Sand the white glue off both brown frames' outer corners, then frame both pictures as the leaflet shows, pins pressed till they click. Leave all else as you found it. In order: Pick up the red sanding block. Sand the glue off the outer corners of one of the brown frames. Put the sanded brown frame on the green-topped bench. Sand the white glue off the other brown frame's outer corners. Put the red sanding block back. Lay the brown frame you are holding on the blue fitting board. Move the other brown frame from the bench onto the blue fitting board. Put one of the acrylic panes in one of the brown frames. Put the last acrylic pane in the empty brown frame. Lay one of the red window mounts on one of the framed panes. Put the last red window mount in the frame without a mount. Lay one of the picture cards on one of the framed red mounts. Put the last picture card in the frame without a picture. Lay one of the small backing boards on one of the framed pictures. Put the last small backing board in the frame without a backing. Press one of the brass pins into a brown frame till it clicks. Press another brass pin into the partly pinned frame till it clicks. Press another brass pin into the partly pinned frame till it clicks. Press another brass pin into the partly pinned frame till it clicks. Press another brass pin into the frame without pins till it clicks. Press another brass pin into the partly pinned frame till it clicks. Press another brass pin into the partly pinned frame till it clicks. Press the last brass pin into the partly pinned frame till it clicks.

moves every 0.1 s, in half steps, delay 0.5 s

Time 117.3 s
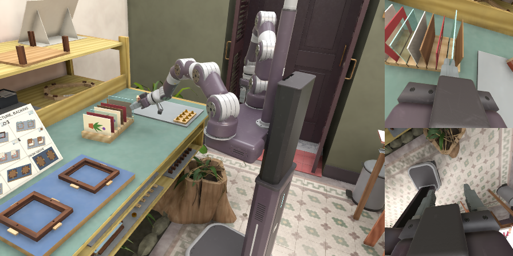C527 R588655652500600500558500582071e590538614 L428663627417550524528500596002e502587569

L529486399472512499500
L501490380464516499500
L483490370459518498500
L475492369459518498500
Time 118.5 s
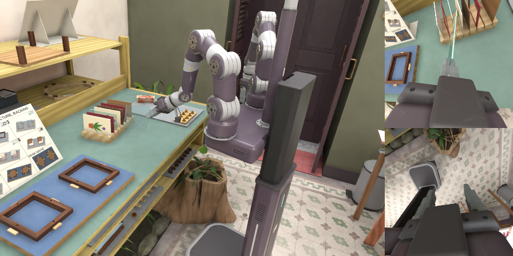C527 R588655652500600500558500582071e590538614 L454651572423562516551544574002e514552541

L437490382453522500500
L432490381452522499500
L430492385453522500500
L428494389456520501500
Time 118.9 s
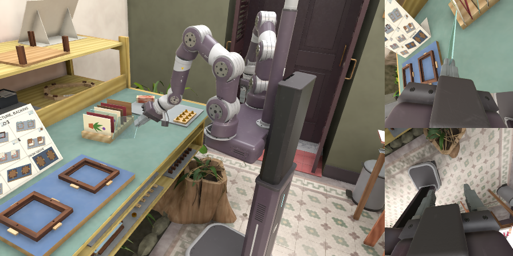C527 R588655652500600500558500582071e590538614 L444649545426567507562564545002e508547527

L427498395460518500500
L437506412471514501500
L454516435483508500500
L474518462490504500500
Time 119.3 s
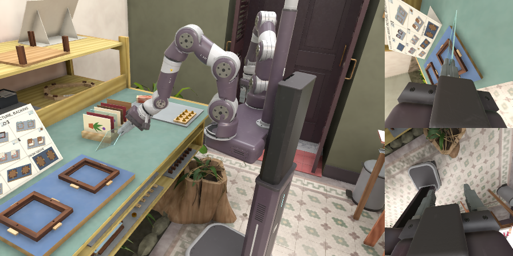C527 R588655652500600500558500582071e590538614 L431648519427568496568573509002e501546516

L490516483
L499510496
hold
L502498499
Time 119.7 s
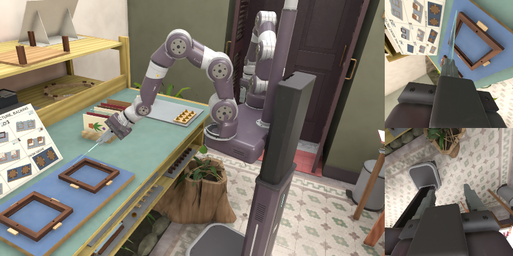C527 R588655652500600500558500582071e590538614 L416648498426566487567571480002e492550506

hold
hold
hold
L504512505497498502500
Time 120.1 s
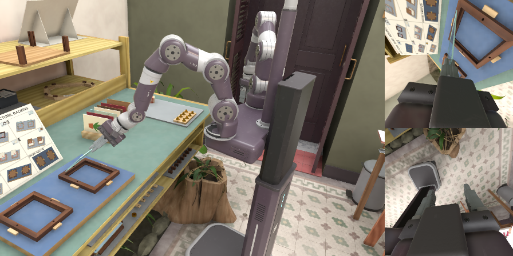C527 R588654652500600500558500582071e590538614 L412652493426566486567570475002e488554504

L504526509495498504500
L503524508497498502500
L502516503
L498506494
L496502488
L499504496497500502500
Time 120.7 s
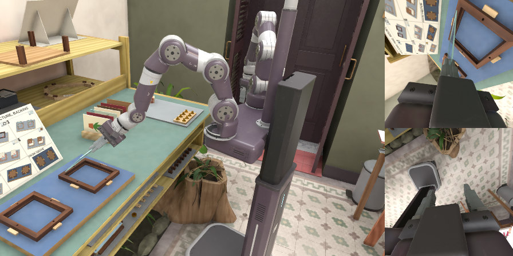C527 R588654652500600500558500582071e590538614 L413653493426565485567570475002e488555504

L502510503491500504500
L503512508489500506500
L502512506492500506500
L498508504495500504500
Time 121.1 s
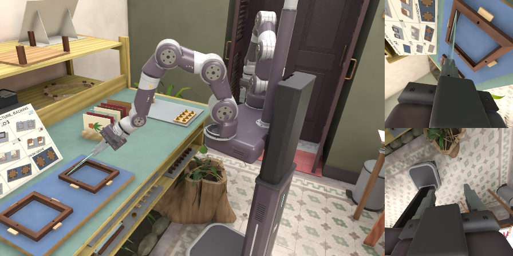C527 R588655652500600500558500582071e590538614 L412657494425564483566571475002e485558505

L497502502
L498500501
hold
hold
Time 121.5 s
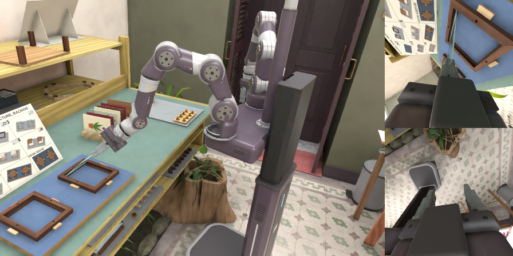C527 R588655652500600500558500582071e590538614 L412659494423561480564571471002e483560506

L502500499499500498528
hold
hold
hold
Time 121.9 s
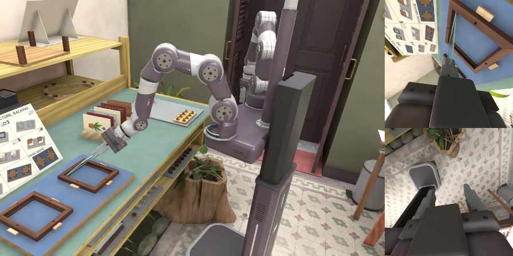C527 R588655652500600500558500582071e590538614 L412660495422560479563572470002e482562507

L506504498
L514516495
L518530491
L521540492
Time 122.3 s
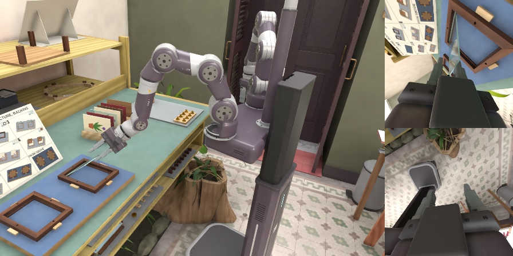C527 R588655652500600500558500582071e590538614 L412660495423560479563571470030e482562507

L521544492
L517540492
L518534491
L524524489
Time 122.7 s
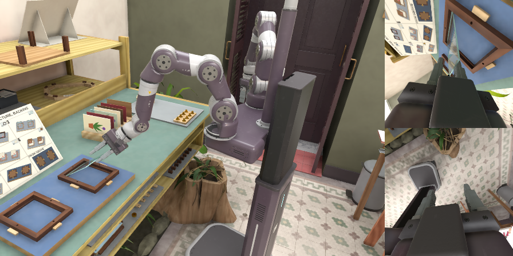C527 R588655652500600500558500582071e590538614 L413663495423560479563571470030e481563507

L527514490
L523504491
L522500489
L522500489
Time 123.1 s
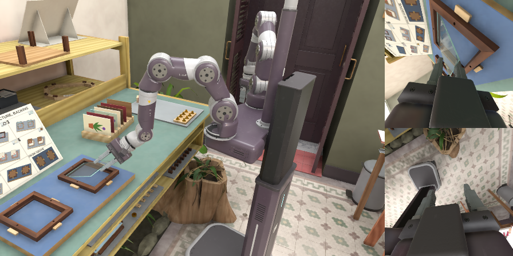C527 R588654652500600500558500582071e590538614 L417672493423560479564571470030e478570506

L529490486
Re500498500 L538474481e530476483
L543462481
L538454481
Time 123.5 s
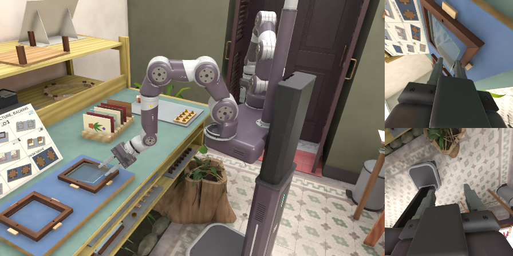C527 R588655652500600500558500582071e590538614 L422675491423560479564571470030e478573504

L526462488
L511480494
hold
hold
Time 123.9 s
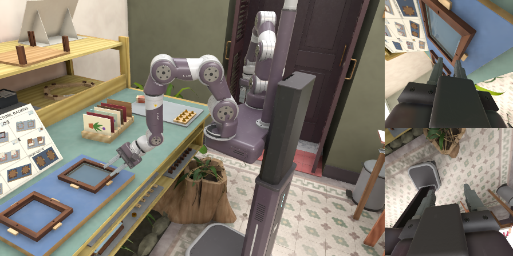C527 R588654652500600501558499582071e590538614 L429672488423560479563571470030e481570501

hold
L500500520511496502489
L499500546524490502500
L495502581538482501500
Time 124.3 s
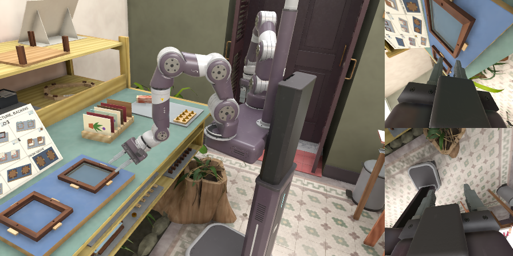C527 R588655652500600500558500582071e590538614 L434666486423560479563571470030e487563499

L493502612554476502500
L492502633562472504500
L491502639567470503500
L492504640568472502500
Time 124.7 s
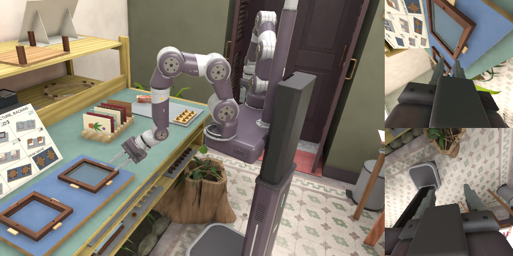C527 R588654652500600501558500582071e590538614 L433666489423561481564573475019e487563500

L492502643570470503500
L490500642570470503500
L492500643570472503500
L490500642570472503500
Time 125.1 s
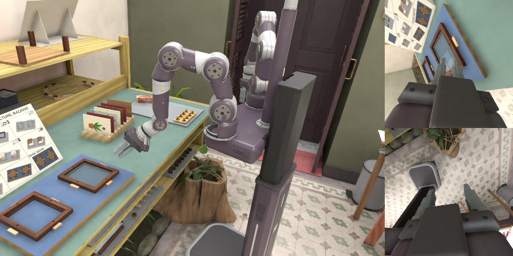C527 R588655652500600501558499582071e590538614 L431667513424565492563576518019e487562514

L489500643570472503500
L488500638565474504500
L489500633558476504500
L483502618544482502500
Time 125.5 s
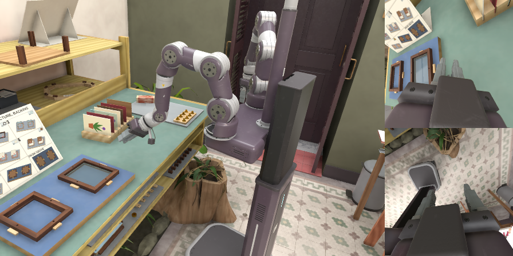C527 R588655652500600501558499582071e590538614 L429667544423563507551555566019e490564530

L476504592528490501500
L475506556
L479506528
L489504508
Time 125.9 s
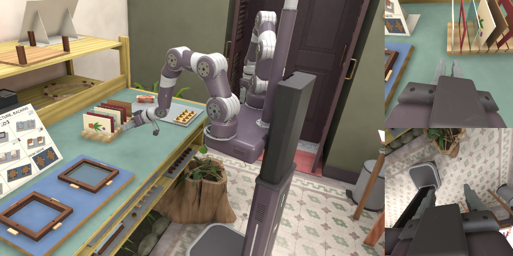C527 R588655652500600500558500582071e590538614 L427667575418554520533517593019e493571545

hold
hold
hold
hold
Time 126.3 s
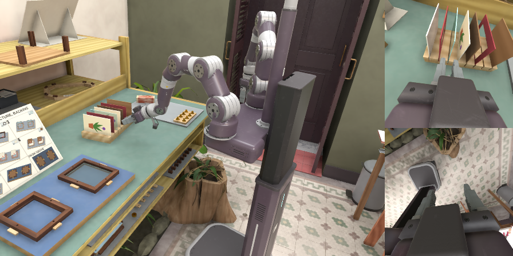C527 R588655652500600500557500582071e590538614 L422669593416550523526500596019e494580554

hold
L499498496
hold
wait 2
L488502501
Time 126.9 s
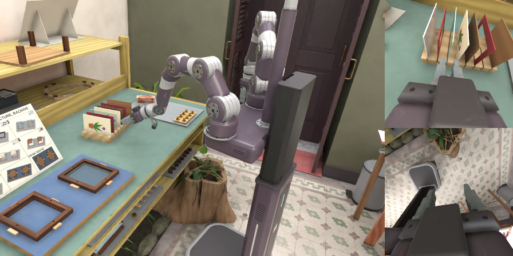C527 R588655652500600500558500582071e590538614 L421669593417550523527500596019e493581555

L474506505502498499500
L459510508
L453512510
L462510509
L474506505
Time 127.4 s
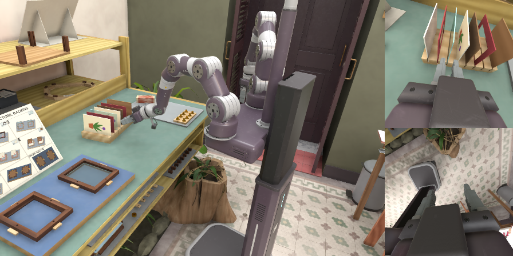C527 R588655652500600500558500582071e590538614 L421669593417550523527501596019e493581555

L488500501
L499498498
hold
L502498499501500502481
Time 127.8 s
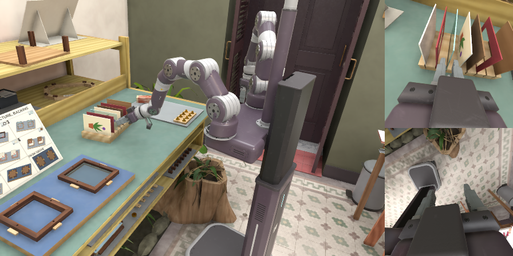C527 R588655652500600500558500582071e590538614 L412672595417550523526500597019e489586555

hold
L500498497500500500500
hold
hold
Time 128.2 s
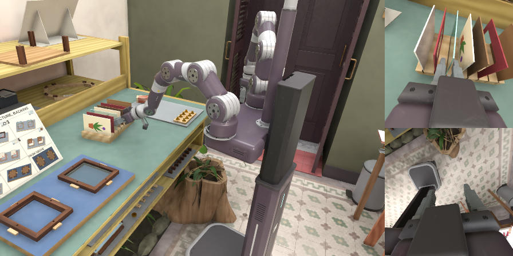C527 R588655652500600500558500582071e590538614 L409672596417550523526500597019e487588555

hold
L502494499
L502488499
L502478499
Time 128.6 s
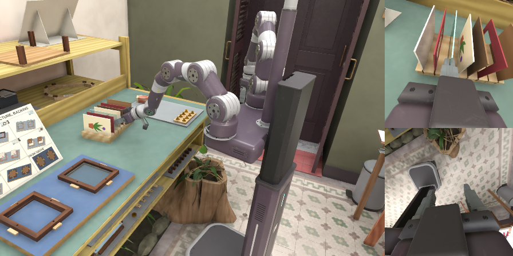C527 R588655652500600500558500582071e590538614 L409672596416550523526500596002e487588555

L505470496
L523464491
L548462484
L578462477
L600466471
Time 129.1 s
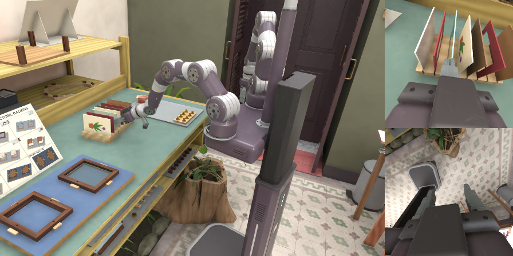C527 R588655652500600500558500582071e590538614 L409671596416550523526500596002e487587555

L614468465
L617468463
L607472456496500501500
L591476442492502499500
